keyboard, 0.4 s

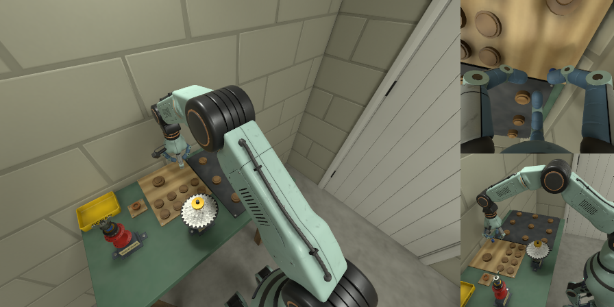R -221 582 520, 0 100 -1, -40 1 92, 32, tips 0 -24 132, 21 12 132, -20 12 132. Base. Camera 645, 0 71 70, 100 0 0

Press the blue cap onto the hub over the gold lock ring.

> a13 f35 w28 q5
